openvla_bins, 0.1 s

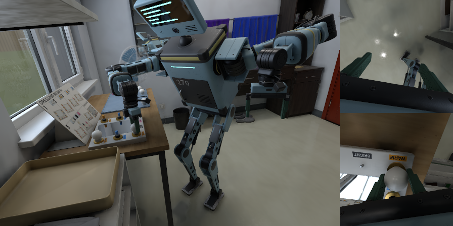R -176 78 904, 9 92 38, 54 28 -80, 48. L 368 6 683, 10 92 39, -94 -4 34, 110. Base. Camera 474, -9 -92 -39

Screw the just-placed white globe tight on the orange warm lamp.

128 128 128 132 165 143 102 128 128 128 128 128 128 255 128 128 128
